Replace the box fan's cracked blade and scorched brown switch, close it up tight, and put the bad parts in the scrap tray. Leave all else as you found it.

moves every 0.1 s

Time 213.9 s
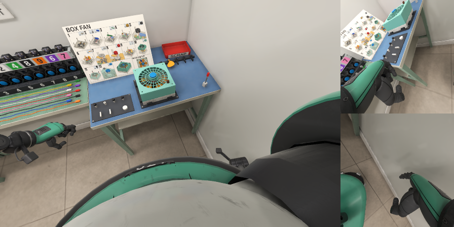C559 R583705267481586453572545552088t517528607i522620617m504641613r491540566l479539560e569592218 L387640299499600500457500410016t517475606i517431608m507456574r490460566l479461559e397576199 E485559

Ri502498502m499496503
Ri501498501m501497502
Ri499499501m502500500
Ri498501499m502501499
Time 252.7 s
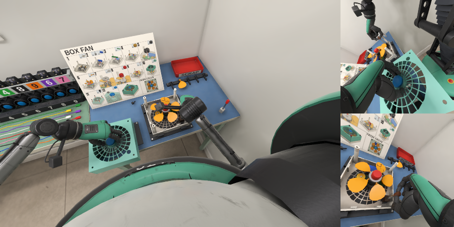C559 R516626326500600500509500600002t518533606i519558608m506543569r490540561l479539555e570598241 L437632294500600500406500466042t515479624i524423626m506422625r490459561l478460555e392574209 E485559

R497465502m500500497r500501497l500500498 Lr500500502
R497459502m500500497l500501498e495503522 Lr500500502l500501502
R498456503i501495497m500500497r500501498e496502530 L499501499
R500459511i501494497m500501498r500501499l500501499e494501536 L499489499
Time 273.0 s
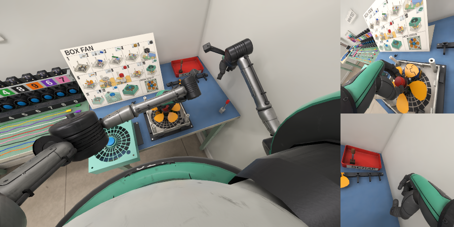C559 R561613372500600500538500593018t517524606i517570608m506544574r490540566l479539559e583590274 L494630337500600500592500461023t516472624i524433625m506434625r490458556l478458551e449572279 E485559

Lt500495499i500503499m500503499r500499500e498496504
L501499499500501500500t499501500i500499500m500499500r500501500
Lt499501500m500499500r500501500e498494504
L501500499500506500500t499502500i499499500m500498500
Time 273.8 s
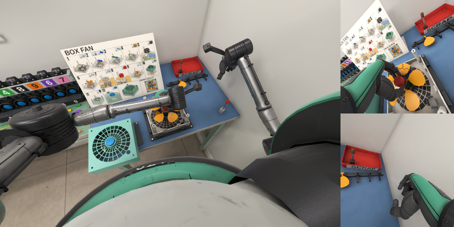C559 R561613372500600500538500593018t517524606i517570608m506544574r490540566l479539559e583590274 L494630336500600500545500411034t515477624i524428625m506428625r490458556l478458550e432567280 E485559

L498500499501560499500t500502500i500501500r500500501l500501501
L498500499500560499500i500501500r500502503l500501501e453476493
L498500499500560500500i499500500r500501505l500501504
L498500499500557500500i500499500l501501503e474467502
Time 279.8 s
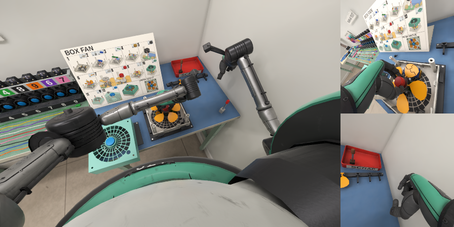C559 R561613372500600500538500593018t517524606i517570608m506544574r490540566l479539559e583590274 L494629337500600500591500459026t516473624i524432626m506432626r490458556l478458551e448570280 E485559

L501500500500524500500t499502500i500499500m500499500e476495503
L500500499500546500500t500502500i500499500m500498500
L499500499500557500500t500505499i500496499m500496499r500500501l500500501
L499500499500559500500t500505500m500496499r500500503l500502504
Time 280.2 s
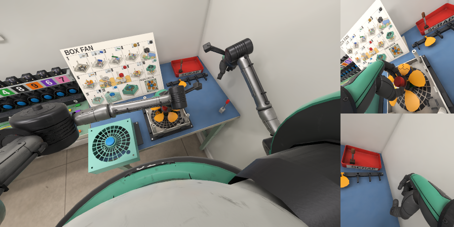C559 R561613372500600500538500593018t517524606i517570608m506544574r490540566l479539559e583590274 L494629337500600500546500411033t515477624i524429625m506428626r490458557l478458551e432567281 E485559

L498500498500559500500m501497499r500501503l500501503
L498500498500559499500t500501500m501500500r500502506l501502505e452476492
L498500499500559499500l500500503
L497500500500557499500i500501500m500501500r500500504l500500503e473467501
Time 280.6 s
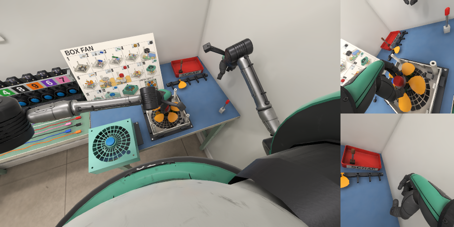C559 R561613372500600500538500593018t517524606i517570608m506544574r490540566l479539559e583590274 L494630336499600499462499408037t515479624i524427625m507427625r490460563l478460557e413558278 E485559

L498500500501546499500r500500502l500500502
L499500501500534499500r500500502
L500500501499529499500r500500502
L499499501500528499500m500502499l501500501
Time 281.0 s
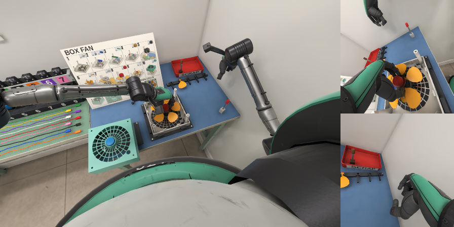C559 R561613372500600500538500593018t517524606i517570608m506544574r490540566l479539559e583590274 L493630336500600500421500439037t515479624i524428625m506427625r490459565l478460558e410546281 E485559

L498499502501527500500r500500501
L499499502500526500500m500502500
L500499501500527500500m500502500l500501501e505522496
L501498500500528499500e507531493
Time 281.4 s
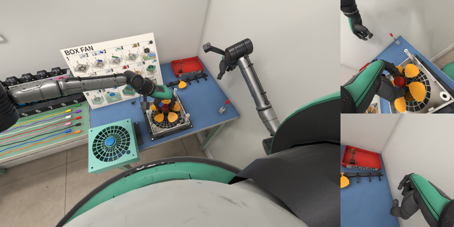C559 R561613372500600500538500593018t517524606i517570608m506544574r490540566l479539559e583590274 L493630337500600500403500474036t515479624i524428625m506428625r490460566l479461560e412547282 E485559

L500499501500532499500m500500501e515532496
L500499502500543500500m500499500
L500499502501552500500
L501499502501555500500
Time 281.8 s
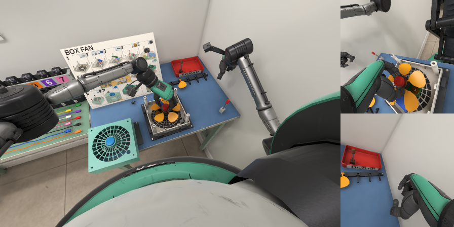C559 R561613372500600500538500593018t517524606i517570608m506544574r490540566l479539559e583590274 L493629337501600500408501538036t515479624i524428625m506428625r490460566l478461560e425556284 E485559

L501500501501552500500
L501498500500533500500
L500498500500512501500
hold
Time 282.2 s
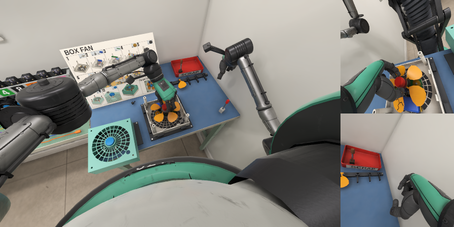C559 R561613372500600500538500593018t517524606i517570608m506544574r490540566l479539559e583590274 L493629337501600499429501571036t515479624i524428625m506428625r490460566l478461560e443555288 E485559

hold
hold
hold
Lt500496500i500504500m500505500
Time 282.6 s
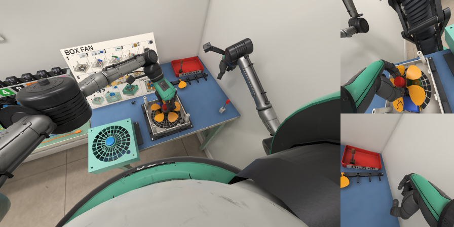C559 R561613372500600500538500593018t517524606i517570608m506544574r490540566l479539559e583590274 L493629338500600500429501571036t515479624i524428625m506428625r490460566l478461560e443555288 E485559

hold
Li500504500m500505500
L500500500500499500500t500497500i500504500m500499500
Li500499500m500499500
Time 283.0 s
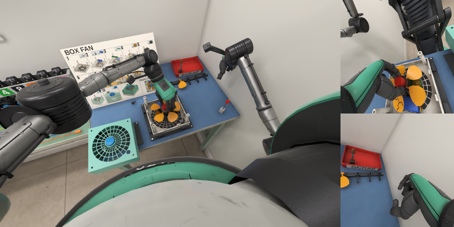C559 R561613372500600500538500593018t517524606i517570608m506544574r490540566l479539559e583590274 L493629338500600500429500570028t515474624i524432626m506431625r490460566l478461560e443555289 E485559

L499500500500495500500t500500501
L499500500500478500500t501492498i499506498m500506498r500500499l500499499e466502495
L499500499500459500500t502482494i498512497m500511496r500500497l501500497
L498500498500449500500t502474491i498515496m499515495l501500497
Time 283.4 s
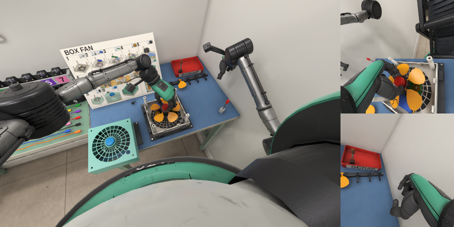C559 R561613372500600500538500593018t517524606i517570608m506544574r490540566l479539559e583590274 L493629337499600500407499536024t515472623i524433625m506432625r490460564l479461558e431556286 E485559

L498500497500446500500r500500497l501499497e445497481
L499500497500450499500i498514496r500500497l501499497
L500500498500458499500t504476491r500500497
L500501498500463499500t505476491r500500497l500500498
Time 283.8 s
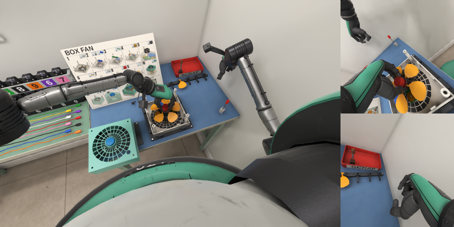C559 R561613372500600500538500593018t517524606i517570608m506544574r490540566l479539559e583590274 L493630337500600500405500469023t513471623i524434625m505433625r490460561l479460555e413554280 E485559

L500501497499465500500r500500497l500500498e486499492
L500500497499465500500
L500500498500464500500r500499498l500499498e495519488
L501500498500462500500
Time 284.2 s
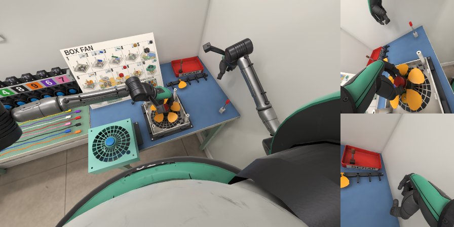C559 R561613371500600500538500593018t517524606i517570608m506544574r490540566l479539559e583590274 L493629336500600500433500426023t514471623i524433625m505433625r490459558l479459552e408556276 E485559

L501500498500454500500
L501500499500446500500t505477492r499499499l500499499e522531493
L502499500500441500500
L502499501499439500500e546526504
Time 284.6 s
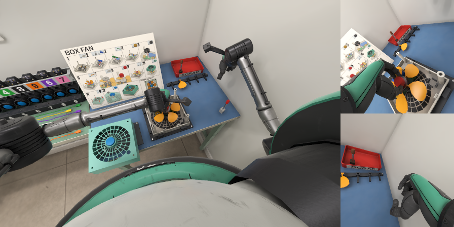C559 R561613372500600500538500593018t517524606i517570608m506544574r490540566l479539559e583590274 L494630337501600500505500400023t514471624i524433625m505433625r490458557l478458551e417569273 E485559

L502499501499439501500t505476491r500499499
L502498501499440501500
L502499500499440501500e560504510
L502499499499442501500e553486518
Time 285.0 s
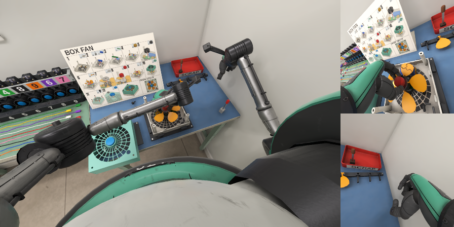C559 R561613372500600500538500593018t517524606i517570608m506544574r490540566l479539559e583590274 L494630337501600500580499440023t515472624i524433625m505434625r490458556l478458551e439576275 E485559

L502499499499462501500e535484515
L502499499499485501500
L501499499
hold
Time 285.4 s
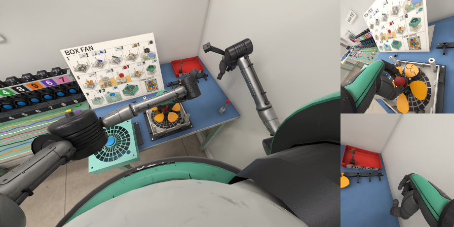C559 R561613372500600500538500593018t517524606i517570608m506544574r490540566l479539559e583590274 L494629337500600500592500461023t516471624i524433625m505434625r490458556l478458551e448572279 E485559

L501499499500500500500t502480494i498511497m501510496
Lt500492498i499504499m500504499
Lt500501500i500499500m499500500e498495504
L501499500500501500500t500501500m499499500
L501499500500504500500t500502500i500499500m500499500e496494504
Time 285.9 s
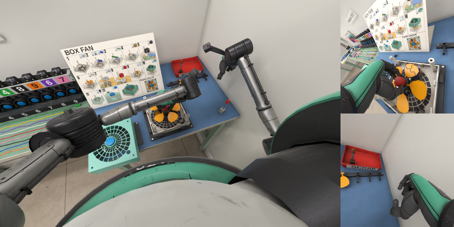C559 R561613372500600500538500593018t517524606i517570608m506544574r490540566l479539559e583590274 L494629337500600501592500460027t515473624i524431625m505432625r490458556l478458551e448570280 E485559

L501499499500522500500t500502500i500499500m500498500e478494504
L500500499500544500500t500504500i500497500m500497500
L499501499500556500500i500497500m500498499
L498500499500559500500
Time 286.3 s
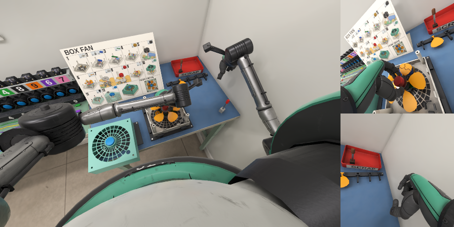C559 R561613372500600500538500593018t517524606i517570608m506544574r490540566l479539559e583590274 L494629337500600500558500419033t515476624i524428625m505428625r490458556l478458551e433567281 E485559

L498500498500560500500i500501500r500500501
L498500498500560500500t500501500m501500500r500502502l500501501e451477492
L498500499500559499500t500501500i500501500r500503504l501502505
L498500499500558499500r500501505e471467500
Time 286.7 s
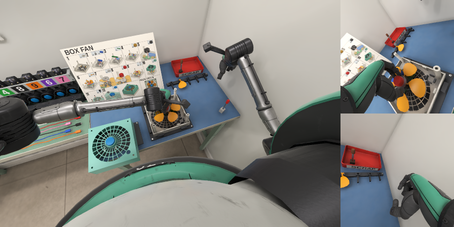C559 R561613372500600500538500593018t517524606i517570608m506544574r490540566l479539559e583590274 L494629336499600499474499403035t515478624i524428625m505427625r490460558l478460553e413558278 E485559

L498500500501548499500
L498499501501535499500m501502500
L499499501500529499500r500500501l500500501
L499500501499528499500
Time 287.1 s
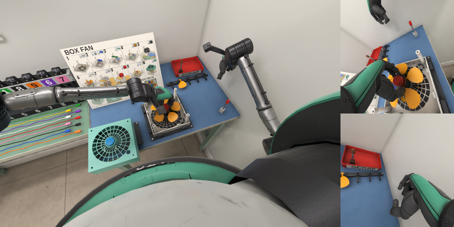C559 R561613372500600500538500593018t517524606i517570608m506544574r490540566l479539559e583590274 L493629336500600500425500434036t515478624i524428625m506427625r490459562l479460556e410546281 E485559

L499500501500527500500m500502500
L499499501500526500500
L501498501500527500500m500502500
L501498501500528499500e507530494
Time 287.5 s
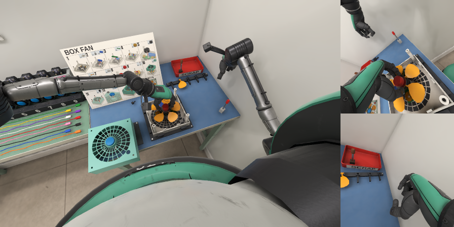C559 R561613372500600500538500593018t517524606i517570608m506544574r490540566l479539559e583590274 L493629337499600500405499468035t515478624i524428625m506428626r490460563l479460557e412546283 E485559

L500499501500531499500e513535493
L499500501500542500500m500499500r500500502l500500501
L500499502501552500500
L501499502501555500500
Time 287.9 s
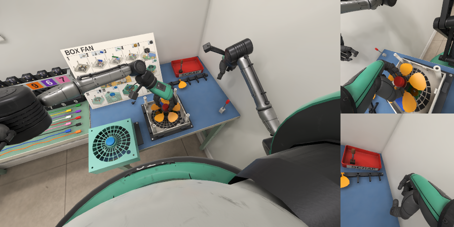C559 R561613372500600500538500593018t517524606i517570608m506544574r490540566l479539559e583590274 L493629338500600500404500527035t515478624i524428625m506428625r490460564l478460557e425556284 E485559

L501499501501552500500r500500501l500500501
L501498500500535500500i500499500r500500501
L500498500500514501500r500500501l500500501
Lr500500501
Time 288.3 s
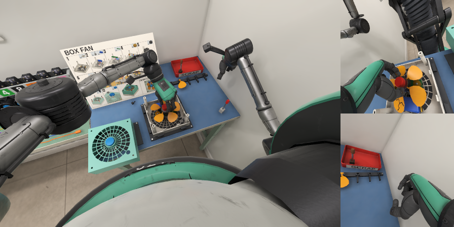C559 R561613372500600500538500593018t517524606i517570608m506544574r490540566l479539559e583590274 L493629337501600499429501571035t515478624i524428625m506428625r490460565l478460558e443555288 E485559

hold
Ll501501501
hold
Lt500497501i500505500m500505500
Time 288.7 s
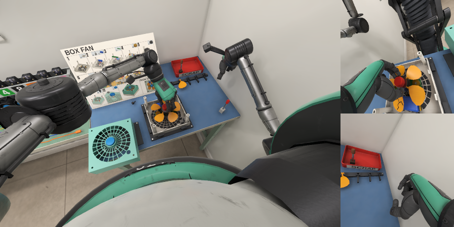C559 R561613372500600500538500593018t517524606i517570608m506544574r490540566l479539559e583590274 L493629338500600500429500571035t515478624i524427625m506428625r490460566l479461560e443555288 E485559

hold
L500500500t500496500i500505500m500505500
L500500500500499500500t500495500i499506500m500500499
Lt500495500i499500500
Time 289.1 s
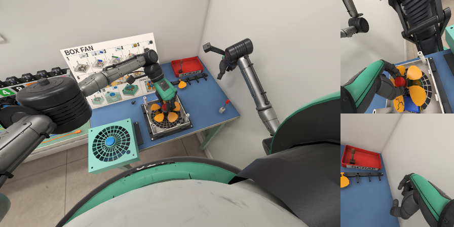C559 R561613372500600500538500593018t517524606i517570608m506544574r490540566l479539559e583590274 L493629338500600500429500570027t515474625i524432626m506432626r490460566l479461560e443555289 E485559

Lt500497499i499503499m500503499
L499500500500489500500t501487496i499508498m500509498r500500498l500499498
L499501500500468500500t502477492i498514496m499514496r500500497l500500497e454503492
L498501499500452500500t503473490i498515495m499514494r500500497l501500497
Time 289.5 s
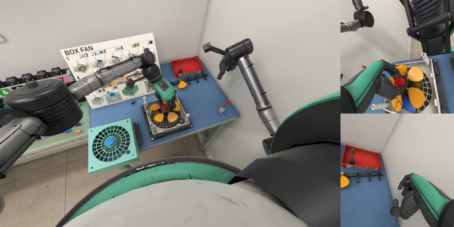C559 R561613372500600500538500593018t517524606i517570608m506544574r490540566l479539559e583590274 L493629338500600500416500554024t515472624i524433625m506433625r490460564l479461558e434556287 E485559

L498500498500446500500i498516495m500514495r500500497l501499497
L499501498500447499500m500514495r500500497l501499498e449495482
L499501497500454499500r500500497l500500498
L499501497499461500500r500500497l500500498
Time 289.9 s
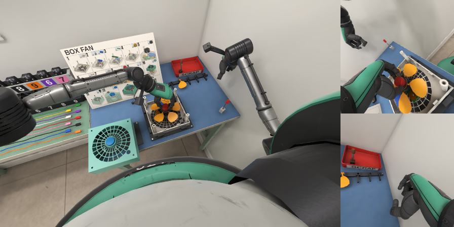C559 R561613372500600500538500593018t517524606i517570608m506544574r490540566l479539559e583590274 L493629337500600501402500483023t514471624i525434625m506433625r490460561l479460555e414554280 E485559

L500502497499464500500e484493493
L500501497499465500500r500499497l500499498e489508489
L500501497500464500500
L500501498500463500500
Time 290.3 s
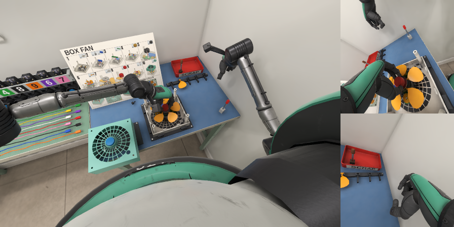C559 R561613372500600500538500593018t517524606i517570608m506544574r490540566l479539559e583590274 L493629337500600500423500436023t514471624i525434625m506433625r490459557l479459552e409555276 E485559

L500501498500459500500t505474491r499499499l500499499
L501501499499450500500
L501500499499442500500
L502500500500439500500r500498499e540528502
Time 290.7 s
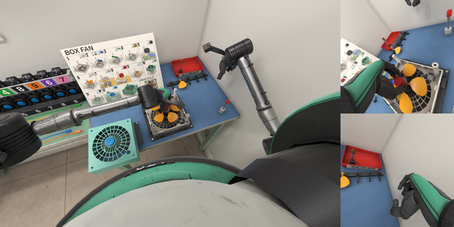C559 R561613372500600500538500593018t517524606i517570608m506544574r490540566l479539559e583590274 L494629337501600499483499401023t515472624i525434625m506433625r490458556l478458551e415568273 E485559

L502500500500439501500
L502499501499440501500
L502499501499440501500e561512506
L502500500499440501500e558495514
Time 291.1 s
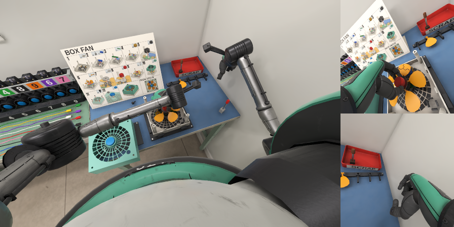C559 R561613372500600500538500593018t517524606i517570608m506544574r490540566l479539559e583590274 L494629337501600500566499424023t515472624i525435625m506434625r490457556l478458551e437576275 E485559

L502500499499451501500e545484517
L502500499499474501500
hold
L501499499500499500500
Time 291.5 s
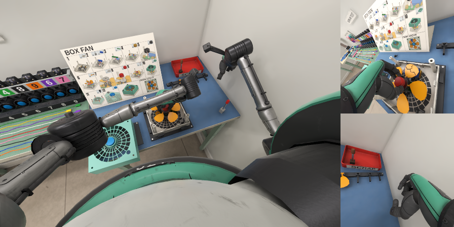C559 R561613372500600500538500593018t517524606i517570608m506544574r490540566l479539559e583590274 L494629337500600500592500461023t515472624i525434625m506434625r490457556l478458551e448572279 E485559

hold
L502500499
Lt502485496i498508498m500507498
Lt500499500i500501500m500501500e499495504
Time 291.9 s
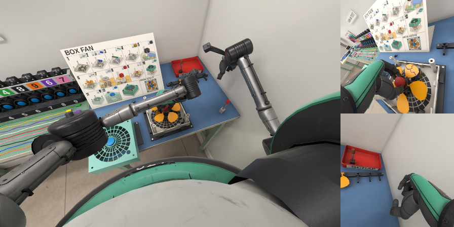C559 R561613372500600500538500593018t517524606i517570608m506544574r490540566l479539559e583590274 L494629337500600500592500461024t515472624i524434625m506433625r490457556l478458551e448572279 E485559

Lt500501500i500499500m500499500
L501500499499501500500t500502500i500499500m500499500e498494504
L501500499500512500500t500502500i500499500m500499500e488494504
L500500500500534500500t500503500i500499500m500499500
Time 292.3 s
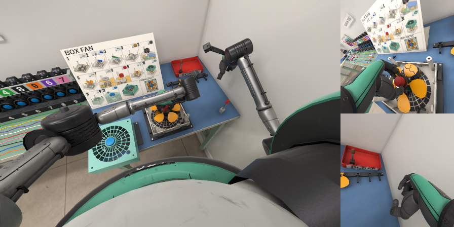C559 R561613372500600500538500593018t517524606i517570608m506544574r490540566l479539559e583590274 L494629337500600500586500449029t515475624i525431626m506430626r490457556l478458551e446569281 E485559

L499500499500551500500t500505500i499496499m500496499r500501502l500501502
L499500498500558500500m501496499r500502506l500501503
L498500498501559500500i499498500r500501504l501503504
L498500499501560500500m501500500r500503504l501501505e449479493
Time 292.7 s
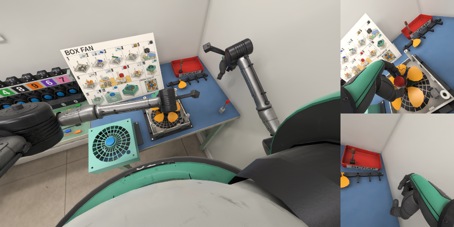C559 R561613372500600500538500593018t517524606i517570608m506544574r490540566l479539559e583590274 L494629336500600500518500402037t515479624i524427625m506426625r490459561l479461555e425565280 E485559

L498500499500560500500m500501500r500502504
L498500499500559499500l500500503e465469497
L498500500500553499500r500500502
L498500501500541499500m500501500r500500502l500500501
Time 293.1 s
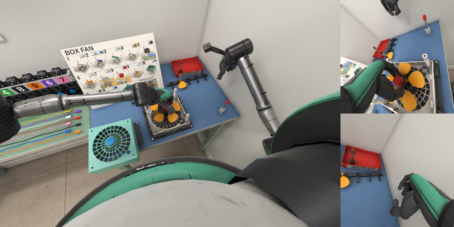C559 R561613372500600500538500593018t517524606i517570608m506544574r490540566l479539559e583590274 L494630336499600500441500420037t515479624i524428625m506426625r490461564l478461559e410552279 E485559

L499500501500532499500m500502500l500500501
L499500501500528499500r500499501
L499499501500527500500
L499499502500527500500m500502500
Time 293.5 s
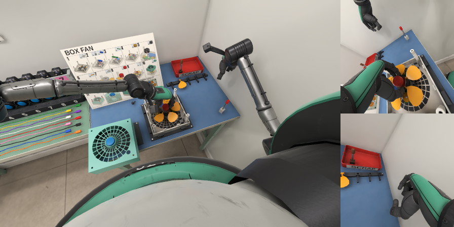C559 R561613372500600500538500593018t517524606i517570608m506544574r490540566l479539559e583590274 L493629337499600500413500451037t515479624i524428625m506427625r490460566l478461559e411543282 E485559

L500499501500527500500
L500499500500527499500e504528494
L500498500500528499500e508533493
L499499502500536500500m500499500e521530499
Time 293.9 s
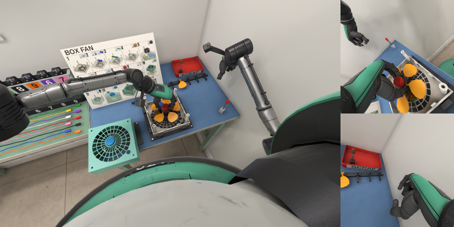C559 R561613372500600500538500593018t517524606i517570608m506544574r490540566l479539559e583590274 L493629337500600500401500490036t515479624i524428625m506428625r490460566l478461559e414552281 E485559

L500499503501548500500
L501500502501554500500
L502499501501555500500
L501498500500545500500
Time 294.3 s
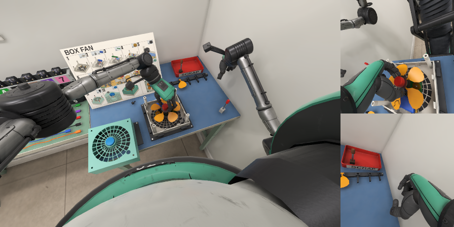C559 R561613372500600500538500593018t517524606i517570608m506544574r490540566l479539559e583590274 L494629337501600500421501561037t515479624i524428625m506428625r490460566l478461559e434556286 E485559

L500498500500524501500
hold
hold
hold
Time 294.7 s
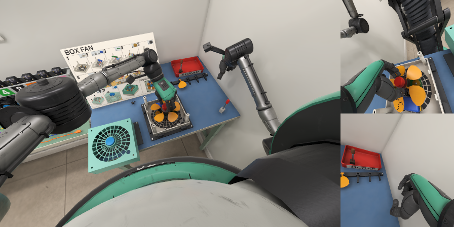C559 R561613372500600500538500593018t517524606i517570608m506544574r490540566l479539559e583590274 L493628338501600500429500571037t515479624i524428625m506428625r490460566l478461559e443555288 E485559

hold
Lt500498500i500503500m500503500
Lt500495500i500505500m500505500
L500500500500499500500i500505500m500505500
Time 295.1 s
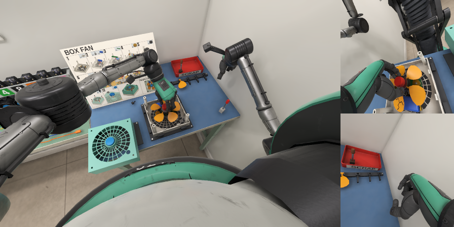C559 R561613372500600500538500593018t517524606i517570608m506544574r490540566l479539559e583590274 L493629338500600500429500571030t515476624i524431626m506431626r490460566l478461559e443555288 E485559

Lt500496500i500506500m500505500
Lt500496500i500500499m500500499
L499500500500496500500t500499500i500502499m500502499
L499500500500477500500t501490497i499507498m500506497r500500499l501500499e466501495
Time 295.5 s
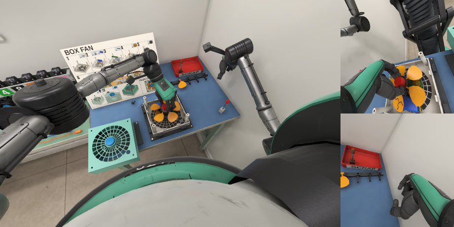C559 R561613372500600500538500593018t517524606i517570608m506544574r490540566l479539559e583590274 L493629338500600500425500566027t515474624i524432625m506432625r490460566l478461559e442555288 E485559

L499500500500457500500t502480494i498513497m500512496r500500497l501500497
L498500498500447500500t503473491i498515496m499514495
L498500497500445499500r500500497l501500497e444497481
L499501497500451499500t505474491m500514495r500500497
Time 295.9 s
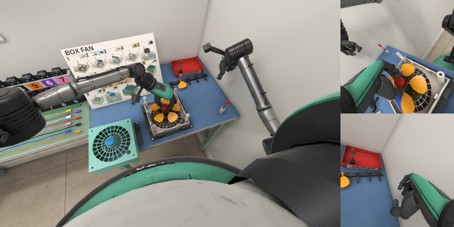C559 R561613372500600500538500593018t517524606i517570608m506544574r490540566l479539559e583590274 L493629337500600500400500496023t513472624i524434625m505433625r490460562l479461556e419556282 E485559

L499501498500459499500l500500498
L499501497499463500500r500500497l500500498
L500501497499464500500e486501491
L500501497500464500500t507475491i497514496r500499497l500499498
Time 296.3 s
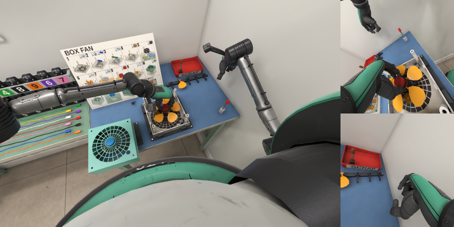C559 R561614372500600500538500593018t517524606i517570608m506544574r490540566l479539559e583590273 L493629337500600500417500445023t513472624i525434625m507433625r491460559l479461554e409552278 E485559

L500501497500464500500e495521487
L500501498500462500500
L501501498499454500500m499515494r499499499l500499499
L502500499499445500500e524532494
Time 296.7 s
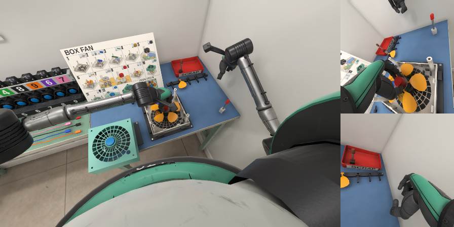C559 R561613372500600500538500593018t517524606i517570608m506544574r490540566l479539559e583590274 L493629337501600499464499407023t514471624i524433626m506433625r490459557l478459552e410562273 E485559

L502500500500440500500
L503499500500439501500i498515495r500499499l500499499e547525505
L503499500500439501500
L503499501500440501500
